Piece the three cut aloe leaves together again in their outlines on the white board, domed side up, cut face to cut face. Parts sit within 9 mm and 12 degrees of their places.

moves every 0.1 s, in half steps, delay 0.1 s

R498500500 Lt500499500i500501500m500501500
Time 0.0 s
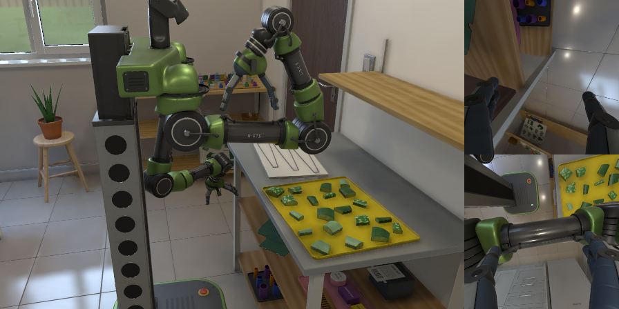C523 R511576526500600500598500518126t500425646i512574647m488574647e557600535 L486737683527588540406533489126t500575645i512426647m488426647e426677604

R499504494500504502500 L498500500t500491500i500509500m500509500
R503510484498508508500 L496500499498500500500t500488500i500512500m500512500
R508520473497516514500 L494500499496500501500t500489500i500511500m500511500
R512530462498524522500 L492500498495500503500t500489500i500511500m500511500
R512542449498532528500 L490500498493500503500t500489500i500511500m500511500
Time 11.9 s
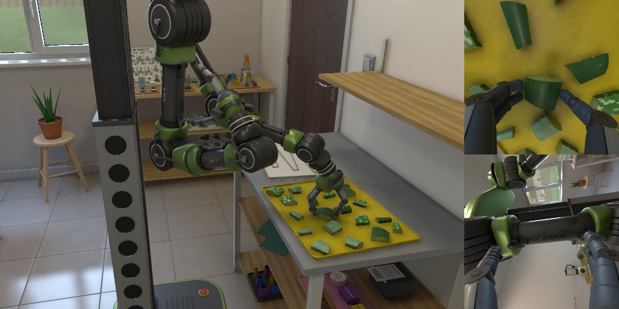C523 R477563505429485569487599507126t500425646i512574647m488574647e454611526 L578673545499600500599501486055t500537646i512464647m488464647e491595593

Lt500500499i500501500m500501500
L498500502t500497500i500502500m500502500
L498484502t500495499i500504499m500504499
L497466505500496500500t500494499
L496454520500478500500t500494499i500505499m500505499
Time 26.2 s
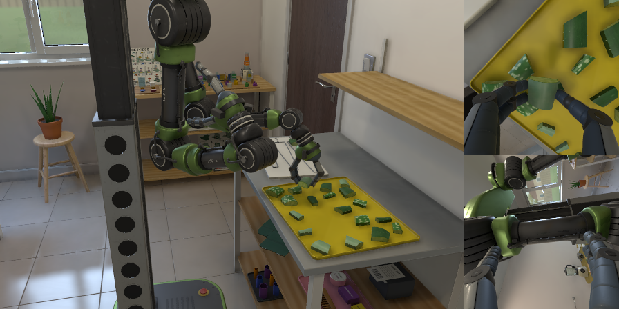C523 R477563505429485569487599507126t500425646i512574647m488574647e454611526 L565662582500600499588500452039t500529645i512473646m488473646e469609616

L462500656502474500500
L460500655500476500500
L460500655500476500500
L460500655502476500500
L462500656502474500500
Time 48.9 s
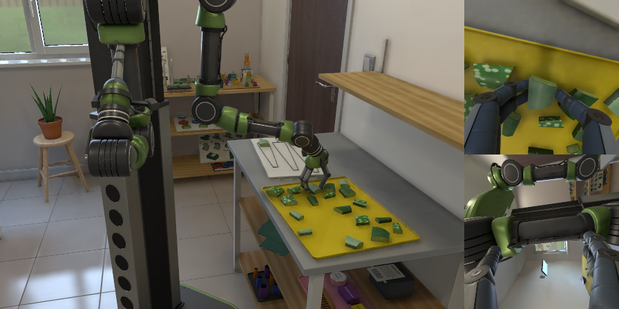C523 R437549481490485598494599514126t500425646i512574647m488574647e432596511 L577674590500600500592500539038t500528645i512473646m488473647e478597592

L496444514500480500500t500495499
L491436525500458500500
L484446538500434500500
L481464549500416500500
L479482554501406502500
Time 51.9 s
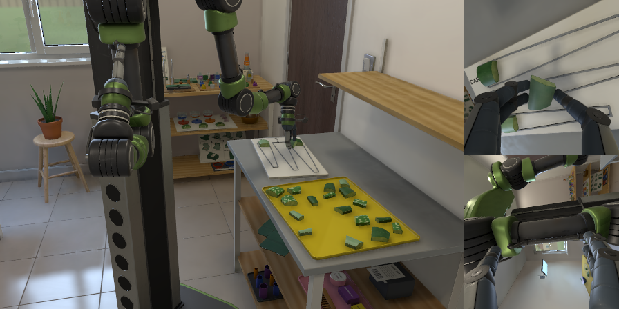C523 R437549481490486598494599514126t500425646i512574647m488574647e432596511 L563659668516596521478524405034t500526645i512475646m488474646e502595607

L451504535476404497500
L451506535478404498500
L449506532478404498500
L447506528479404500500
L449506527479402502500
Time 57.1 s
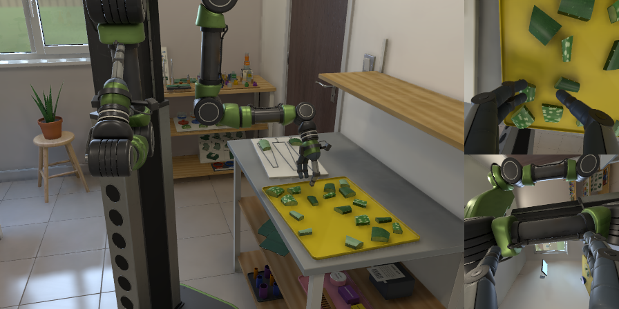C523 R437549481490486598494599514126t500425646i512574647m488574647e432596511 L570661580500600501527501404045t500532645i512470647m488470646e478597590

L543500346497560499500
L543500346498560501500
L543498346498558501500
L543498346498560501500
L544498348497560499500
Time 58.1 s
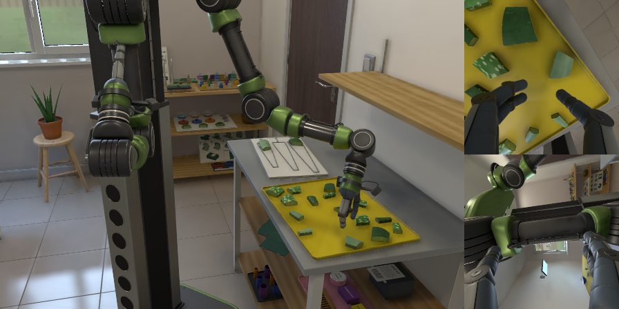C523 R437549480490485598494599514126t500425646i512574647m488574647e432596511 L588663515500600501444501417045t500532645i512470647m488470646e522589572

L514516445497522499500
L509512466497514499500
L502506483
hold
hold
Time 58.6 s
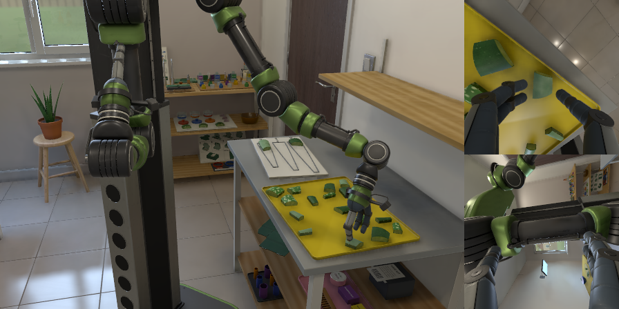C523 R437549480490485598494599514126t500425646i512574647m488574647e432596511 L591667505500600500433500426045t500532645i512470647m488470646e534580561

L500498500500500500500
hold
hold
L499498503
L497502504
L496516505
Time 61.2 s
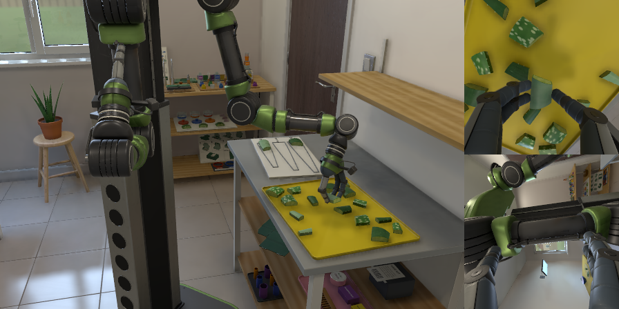C523 R437549481490485598494599514126t500425646i512574647m488574647e432596511 L583660551510599497423506437029t500523645i512477646m488476646e508595586

L497494658511514478500
L499494657514516479500
L499494657517516480500
L497494658519518481500
L491496659521522484500
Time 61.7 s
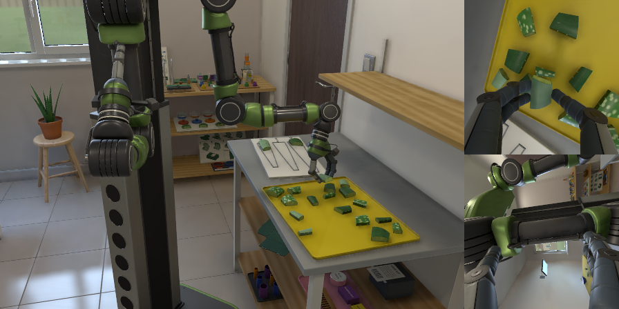C523 R437549481490485598494599514126t500425646i512574647m488574647e432596511 L583659586527596502419524446029t500523645i512477646m488476646e497597591

L483498656524524490500
L473500655525526496500
L463500653523526501500
L453500651522526507500
L443500648520526512500
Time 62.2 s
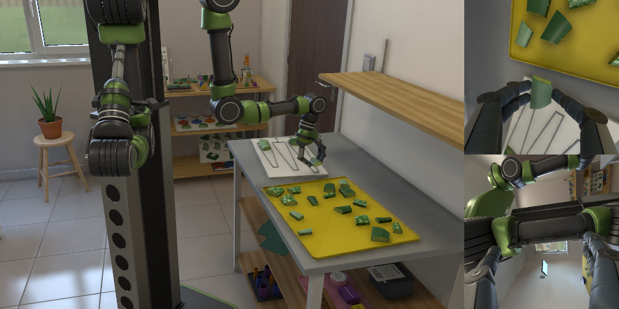C523 R437549481490486598494599514126t500425646i512574647m488574647e432596511 L580658620535593511413537466029t500523645i512477646m488476646e494597592

L434500644517526518500
L425502640512524523500
L417504634507522526500
L410506629502518529500
L406508622496516531500
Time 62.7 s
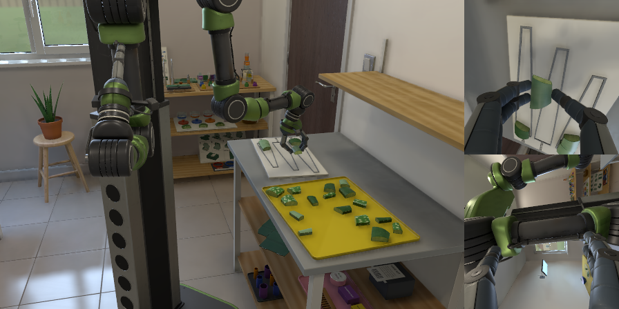C523 R437549481490486598494599514126t500425646i512574647m488574647e432596511 L565659651526596514405527487029t500523645i512477646m488477646e497597597

L406514609489510531500
L411520592485506528500
L422524571484502525500
L435524553485500519500
L456520537489500513500
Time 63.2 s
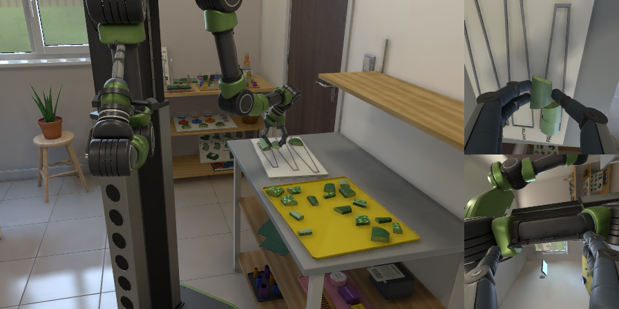C523 R437549481490486598494599514126t500425646i512574647m488574647e432596511 L545662673506600505400506493029t500523645i512477646m488477646e503595608

L474514527
L489506517
hold
hold
hold
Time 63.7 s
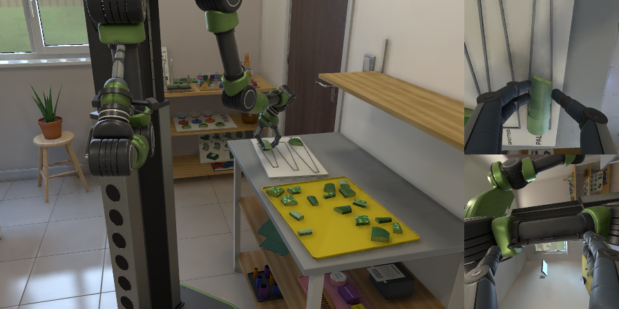C523 R437549481490486598494599514126t500425646i512574647m488574647e432596511 L540666679500600499400500493029t500523645i512477646m488477646e505593613

L503510501503496501500
L505520502501492502500
L504528503500492500500
L500526504500494500500
L497520504
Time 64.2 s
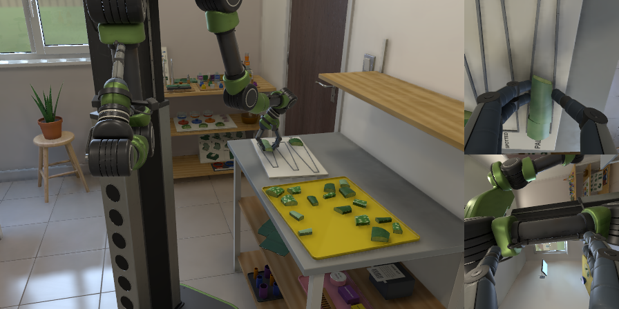C523 R437549481490486598494599514126t500425646i512574647m488574647e432596511 L540669679500600500401500489029t500523645i512477646m488477646e507593615

L497512504i500503500
L498506501t500499500i500501500m500501500
L497504499t500501500i500499500m500499500
Lt500502500i500497500m500498500
L497498499t500504500i500496500m500496500
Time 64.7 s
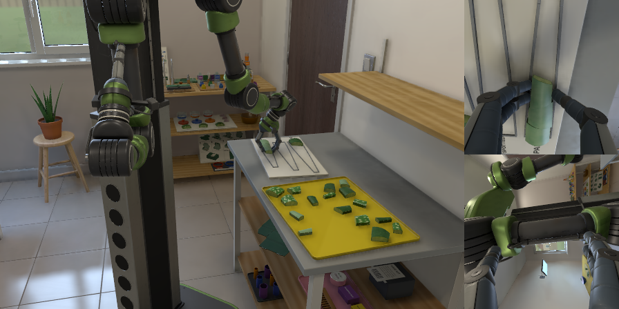C523 R437549481490486598494599514126t500425646i512574647m488574647e432596511 L540672680500600500401500488031t500524645i512477646m488476646e508592616

L499482498t500504500i500495500m500495500
L502464495500504500500t500506500i500493500m500493500
L512448471500518500500m500496500
L525446439500536500500t500504500i500496500m500497500
L541460402500560500500t500508500i500492500m500493500
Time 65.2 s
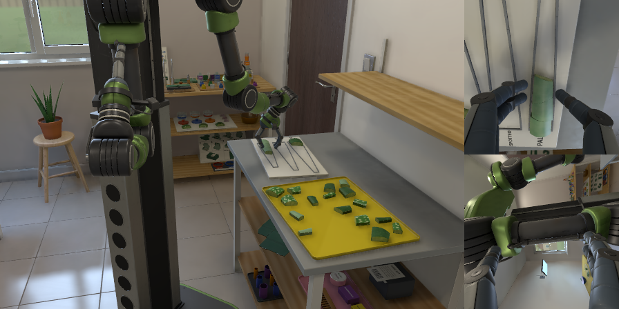C523 R437549481490486598494599514126t500425646i512574647m488574647e432596511 L542666677500600500400500494044t500531645i512470646m488469646e506593614

L553478377500576500500
L559492360500586500500
L562498356500590500500
L561500355500590500500
L562500356497590499500
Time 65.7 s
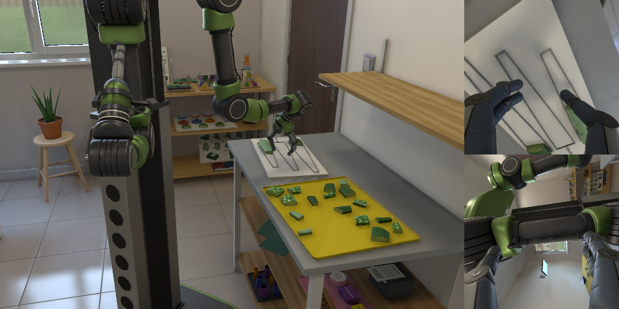C523 R437549481489485598494599514126t500425646i512574647m488574647e432596511 L554662649499600501414499552058t500538645i512463646m488463646e497597597

L562500356497590499500
L562500356497590499500
L564500355497590499500
L564500355497590499500
L564500355497590499500
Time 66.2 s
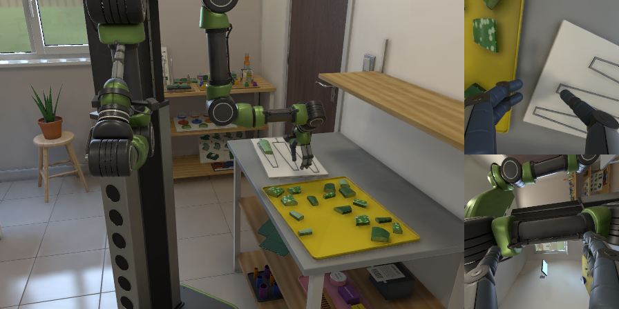C523 R437549481489485598494599514126t500425646i512574647m488574647e432596511 L568662618499600501467499594058t500538645i512463646m488463646e490598591

L564502355497592499500
L565502354497592499500
L565500354497590499500
L565500354497590499500
L565500354497590499500
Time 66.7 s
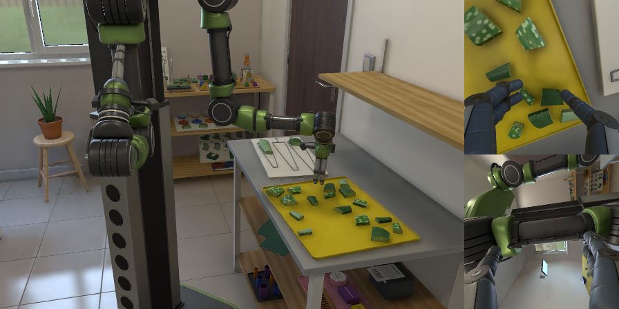C523 R437549481490485598494599514126t500425646i512574647m488574647e432596511 L582662586499600501535499594058t500538645i512463646m488463646e493598590

L565500354497590499500
L565500354497590499500
L566500356497590499500
L566498356496592500500
L566498356496592500500
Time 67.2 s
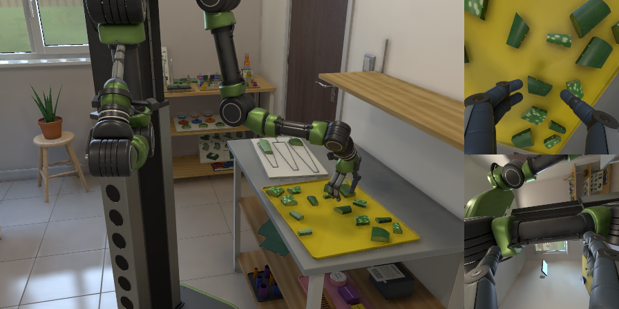C523 R437549480490485598494599514126t500425646i512574647m488574647e432596511 L597662554499600502587500549058t500538645i512463646m488463646e504596583

L566500359497590499500
L561506368497582499500
L554512381497574499500
L545518401496562500500
L537520424496548500500
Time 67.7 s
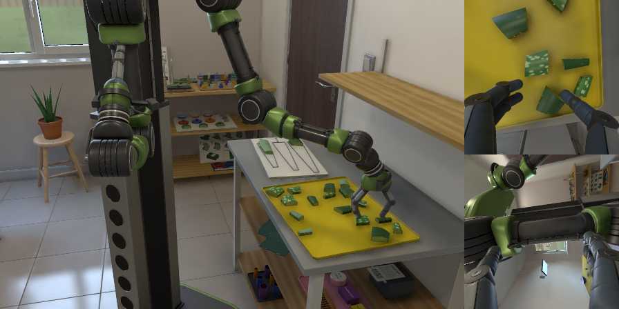C523 R437549480490485598494599514126t500425646i512574647m488574647e432596511 L610664524499600502599501487058t500538645i512463646m488463646e520590571

L527518447497534499500
L519512467497522499500
L509506484
hold
hold
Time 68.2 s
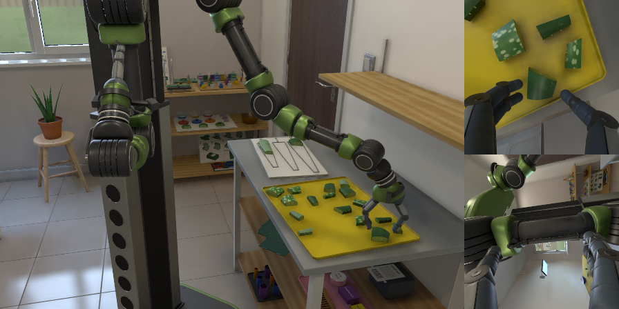C523 R437549480490485598494599514126t500425646i512574647m488574647e432596511 L615668514500600501594501467058t500538645i512463646m488463646e529584564

hold
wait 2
L496512502
L495526503t500496500i500504500m500504500
L495534503t500495500i500505500m500505500
L498530501t500495500
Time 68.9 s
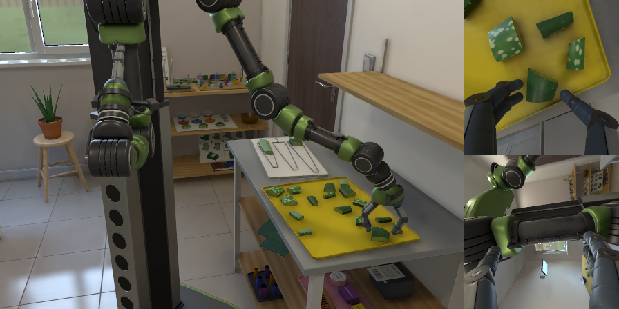C523 R437549480490485598494599514126t500425646i512574647m488574647e432596511 L614671515500600501594501467055t500537645i512464646m488464646e530584564

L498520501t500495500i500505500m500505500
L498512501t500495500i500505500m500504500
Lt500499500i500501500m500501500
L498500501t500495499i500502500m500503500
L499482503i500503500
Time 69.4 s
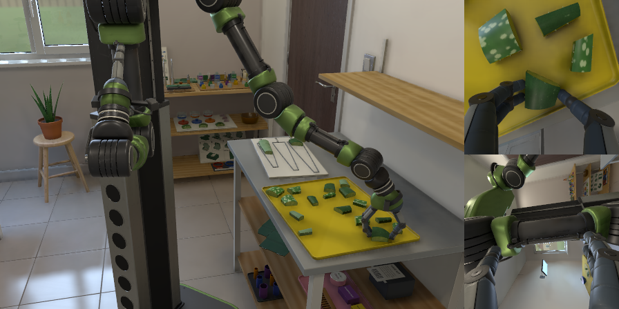C523 R437549480490485598494599514126t500425646i512574647m488574647e432596511 L614674514500600500594500467048t500533646i512468646m488468646e532582562

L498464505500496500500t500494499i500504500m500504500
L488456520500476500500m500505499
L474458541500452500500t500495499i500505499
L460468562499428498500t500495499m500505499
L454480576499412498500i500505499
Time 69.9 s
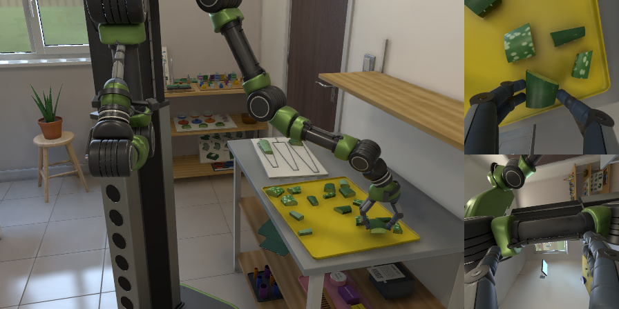C523 R437549480490485598494599514126t500425646i512574647m488574647e432596511 L612667519499600500599501484045t500531645i512468647m488469646e527586566

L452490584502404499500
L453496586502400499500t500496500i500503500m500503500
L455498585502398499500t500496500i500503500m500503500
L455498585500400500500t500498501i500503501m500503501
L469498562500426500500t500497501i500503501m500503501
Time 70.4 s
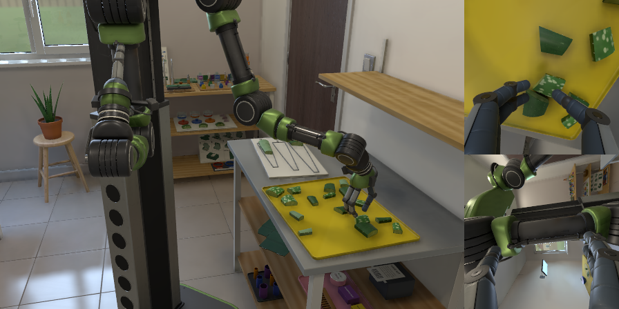C523 R437549480490485598494599514126t500425646i512574647m488574647e432596511 L602665537501600499584500555033t500524644i512474646m488474646e516592573

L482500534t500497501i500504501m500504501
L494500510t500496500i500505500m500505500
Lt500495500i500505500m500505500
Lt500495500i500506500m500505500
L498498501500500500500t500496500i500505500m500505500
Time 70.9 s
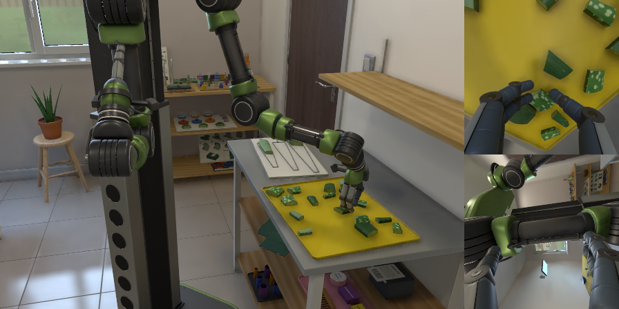C523 R437549480490485598494599514126t500425646i512574647m488574647e432596511 L599666543501600499568500573022t500519645i512480647m488480647e514592574

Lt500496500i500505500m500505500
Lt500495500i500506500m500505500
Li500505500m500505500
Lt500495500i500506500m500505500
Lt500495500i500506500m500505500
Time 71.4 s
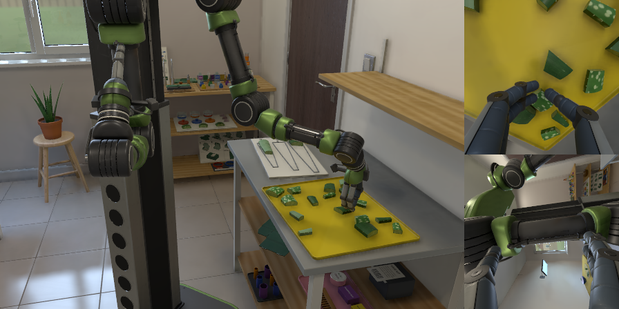C523 R437549481490485598494599514126t500425646i512574647m488574647e432596511 L599665543501600499568500574008t500513645i512488647m488487647e514592574

Lt500495500i500506500m500506500
L501498497500504500500t500507500i500493500m500494500
L508494480500512500500t500517500i500483500m500484500
L515490460500524500500t500525500i500477500m500476500
L526484434500536500500t500523500i500476500m500477500
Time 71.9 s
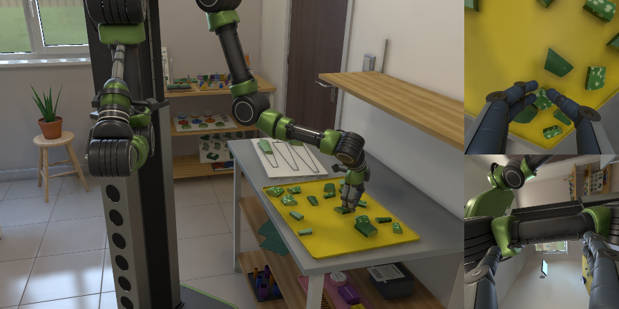C523 R437549481490485598494599514126t500425646i512574647m488574647e432596511 L599665541501600499571500571021t500520646i512482647m488482647e515592574

L530488421500546500500
L533500421500546500500
L526514434500538500500
L519518454500528500500
L510516472500518500500
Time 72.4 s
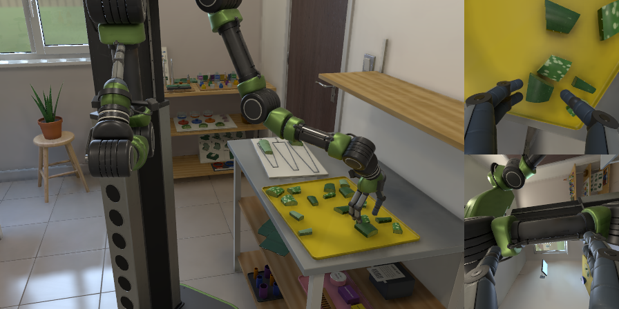C523 R437549480490485598494599514126t500425646i512574647m488574647e432596511 L606665525500600500589500546059t500539645i512463647m488463647e522588566

L504508486
hold
hold
hold
L498516501
L498532501499502498500t500496500i500504500m500504500
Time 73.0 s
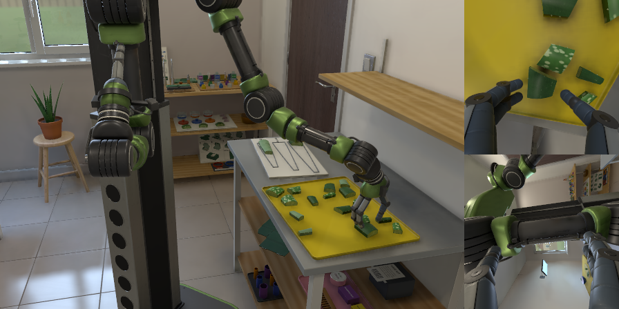C523 R437549480490485598494599514126t500425646i512574647m488574647e432596511 L607667522500600500591500541059t500539645i512462647m488463647e524586564

L498538501t500495500i500505500m500505500
L498532501t500495500i500505500m500505500
L498522501t500495500i500505500m500505500
L498512501t500495500i500506500m500506500
L498506501t500499500i500502500m500501500
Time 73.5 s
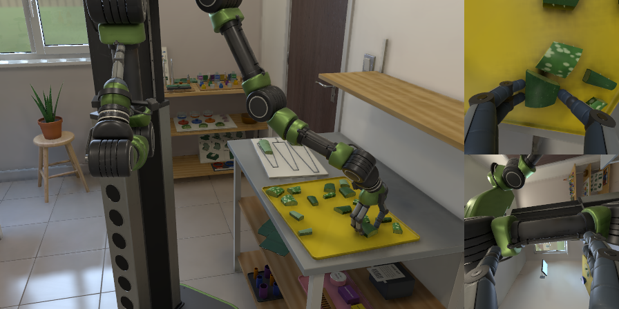C523 R437549480490485598494599514126t500425646i512574647m488574647e432596511 L607674522500600500592500540050t500534646i512467647m488467647e526585562

Lt500496499i500503499m500503499
Lt500494499i500504499m500504499
L499502503t500493499i500505499m500505499
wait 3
L497494504
L496486502
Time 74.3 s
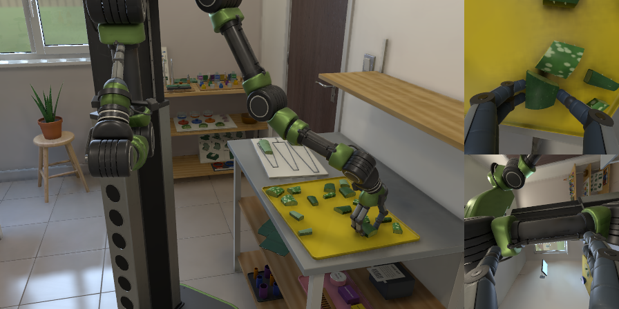C523 R437549480490485598494599514126t500425646i512574647m488574647e432596511 L607674522500600500592500540045t500531645i512469646m488469646e527584562

L498470501
L497456504498496501500t500495499i500505499m500505499
L487458523500478500500
L474468545500454500500
L462480565500430500500
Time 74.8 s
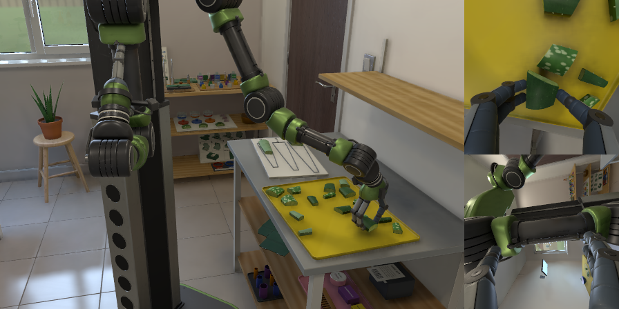C523 R437549480490485598494599514126t500425646i512574647m488574647e432596511 L607668523500600500590500543043t500530645i512470646m488470646e524587564

L455488578498414501500
L455494585497406499500
L458496588497402499500
L461496589496400497500
L467494588494400497500
